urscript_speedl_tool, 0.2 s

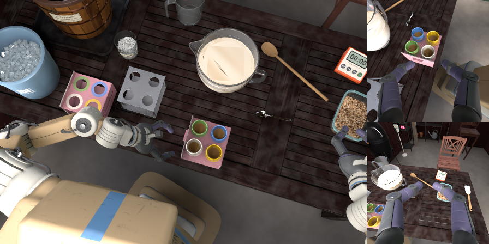R 427 918 200, 17 50 85, 98 0 -20, 20, tips 0 -19 146, 0 18 147. L -50 1157 221, 67 75 3, 5 0 -100, 57, tips 0 37 146, 0 -37 146. Base. Camera 1389, -1 97 24, 100 1 0

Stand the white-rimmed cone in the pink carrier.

halt
